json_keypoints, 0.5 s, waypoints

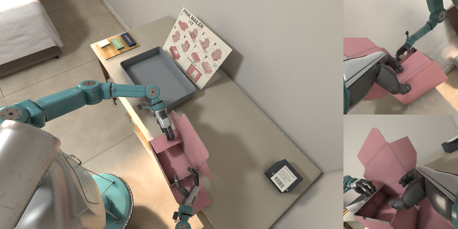R 495 -211 880, 19 97 -17, 97 -17 15, 54, tips 18 12 124, 21 82 126, 5 82 125. L 545 -12 891, -6 -40 -91, 12 91 -40, 47, tips 15 -16 124, 21 -76 125, 4 -80 125. Base. Camera 304 -245 1767, 34 31 -89, 79 -60 9
{"right": {"points": [471.9, -327.6, 900.4, 458.6, -205.3, 875.1, 531.1, -217.7, 885.9], "thumb": [17.5, 12.5, 124.2], "index": [20.9, 81.9, 125.6], "middle": [4.7, 81.6, 125.4]}, "left": {"points": [551.5, 35.6, 1000.5, 548.6, 18.0, 877.2, 540.5, -42.8, 904.3], "thumb": [15.4, -15.7, 124.1], "index": [20.6, -76.0, 125.1], "middle": [4.4, -79.6, 124.8]}, "base": [0.0, 0.0, 0.000]}

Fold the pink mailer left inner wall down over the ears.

{"right": {"points": [472.5, -327.7, 895.1, 457.8, -205.1, 869.7, 532.8, -218.0, 880.8], "thumb": [8.9, 9.5, 124.0], "index": [21.6, 82.5, 125.6], "middle": [2.6, 81.8, 125.4]}, "left": {"points": [551.3, 1.9, 976.6, 551.8, 9.0, 852.5, 543.1, -53.4, 865.6], "thumb": [14.7, -16.1, 124.6], "index": [21.7, -76.3, 125.6], "middle": [4.4, -74.1, 125.2]}, "base": [-0.1, 0.0, 0.000]}
